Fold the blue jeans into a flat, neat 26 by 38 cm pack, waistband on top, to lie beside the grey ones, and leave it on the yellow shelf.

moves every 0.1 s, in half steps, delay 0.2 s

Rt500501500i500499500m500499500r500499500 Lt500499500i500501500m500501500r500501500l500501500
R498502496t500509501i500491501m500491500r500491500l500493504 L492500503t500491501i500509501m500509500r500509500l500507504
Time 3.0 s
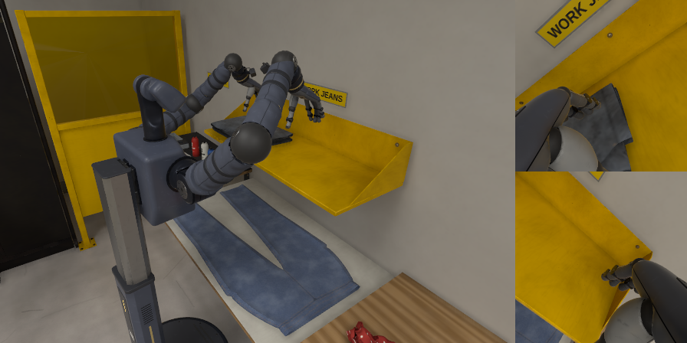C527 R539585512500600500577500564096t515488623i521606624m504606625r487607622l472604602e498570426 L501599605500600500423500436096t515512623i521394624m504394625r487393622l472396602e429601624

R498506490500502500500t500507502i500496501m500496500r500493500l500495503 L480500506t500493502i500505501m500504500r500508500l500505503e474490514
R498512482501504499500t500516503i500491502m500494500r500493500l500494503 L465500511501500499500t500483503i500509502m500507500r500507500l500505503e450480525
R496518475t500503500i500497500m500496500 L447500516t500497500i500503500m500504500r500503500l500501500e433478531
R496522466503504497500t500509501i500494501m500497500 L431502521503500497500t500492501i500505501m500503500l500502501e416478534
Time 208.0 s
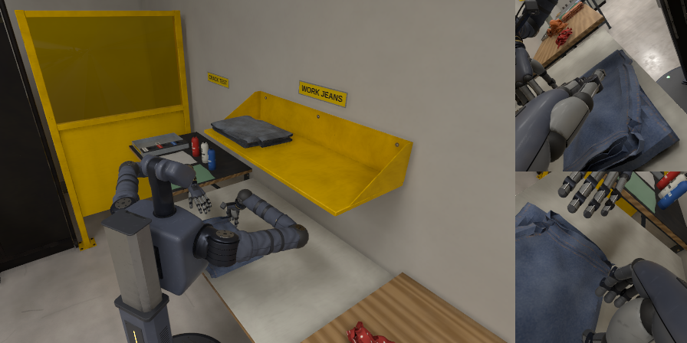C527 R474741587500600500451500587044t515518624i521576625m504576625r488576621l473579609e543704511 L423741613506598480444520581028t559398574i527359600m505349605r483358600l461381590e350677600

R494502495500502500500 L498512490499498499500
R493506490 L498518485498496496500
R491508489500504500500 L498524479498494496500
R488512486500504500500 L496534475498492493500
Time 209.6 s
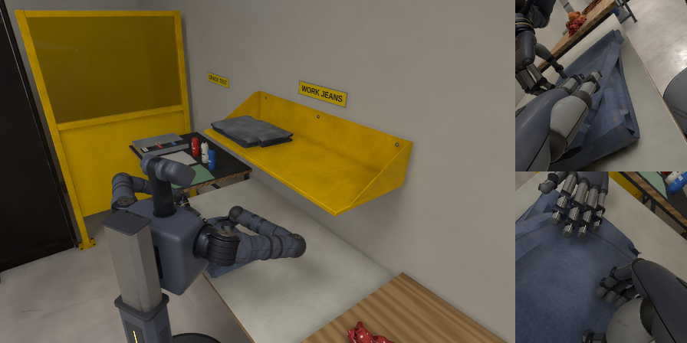C527 R466759579500600499459500591044t515518624i521576625m504576625r488576621l473579609e540714508 L419770603520595477435530570029t555396574i527357597m505347602r483355598l460377586e341691597

L493504507
L490500510
L488500513
Ri501499500 L485502519
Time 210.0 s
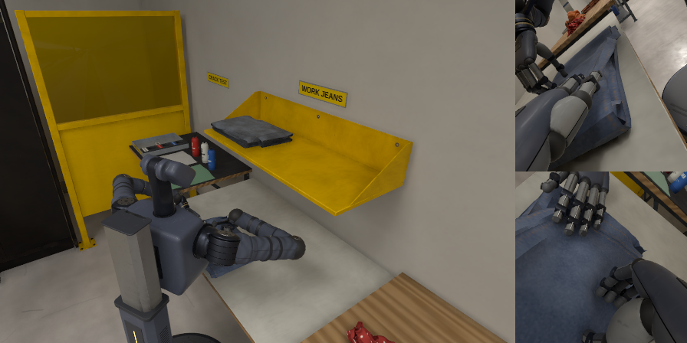C527 R466761579500600500459500591044t515518624i521577625m504576625r488576621l473579609e540715508 L418773604521595478435531570029t555396574i527357597m505347602r483355598l460377586e341692597

L482502522
L481502523
Ri500499500 L481502523
L481502523
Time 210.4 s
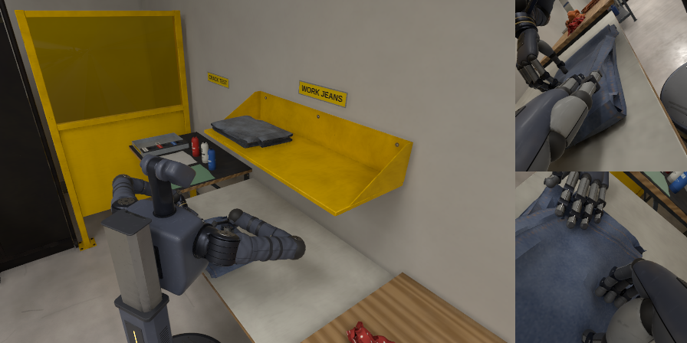C527 R466761579500600500459500591044t515518624i521576625m504576625r488576621l473579609e540715508 L415773608521595478435531570030t555396574i527357597m505347602r483355598l460377586e341693596

L481500523
L481500523
L481502523
L481502523
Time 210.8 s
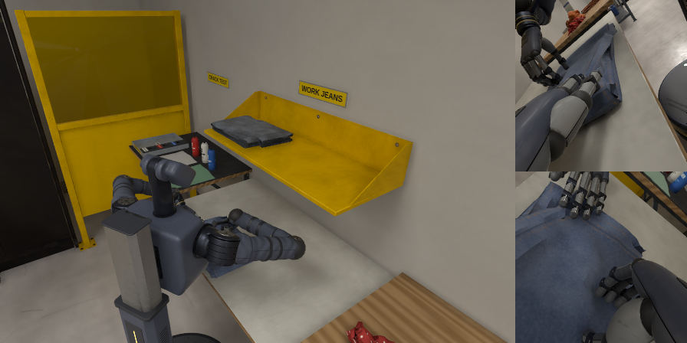C527 R466761579500600500459500591044t515518624i521576625m504576625r488576621l473579609e540715508 L410773613521595478435531570030t555396574i527357597m505347602r483355598l460377586e341694596

R500502500 L480502525
Ri499500500 L480502525
L481502523
L481502523
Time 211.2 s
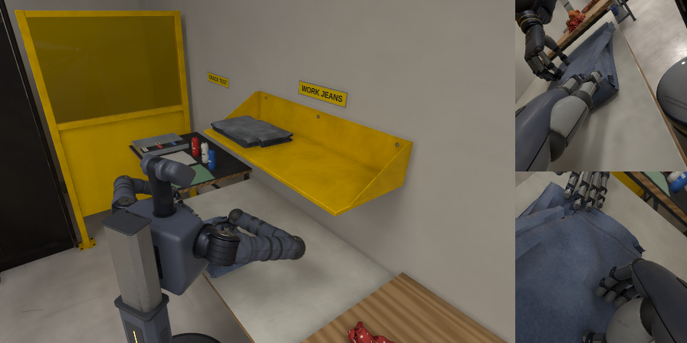C527 R466761579500600500459500591044t515518624i521576625m504576625r488576621l473579609e540715508 L406774618521595478436531570030t555396574i527357597m505346602r483355597l460377586e342695597

L481502523r499501500
L481500523
L482498522
Ri501499500 L485490519m500501501r500499500
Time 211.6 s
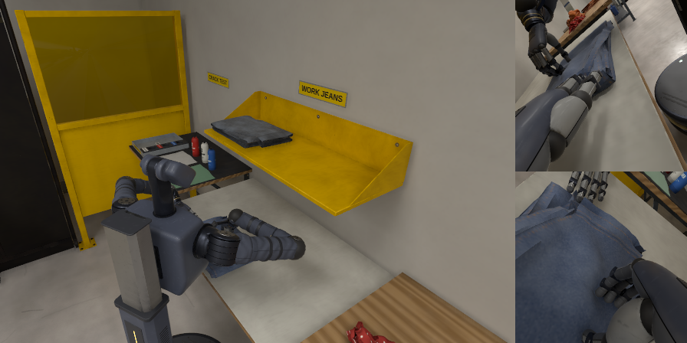C527 R466761579500600500459500591044t515518624i520576625m504576625r488576621l473579609e540716508 L402774623521595478436531570030t555396574i527357597m504346601r483355598l460377586e344696597

L491480516
L495472512
L497470506
L499470504e499480504
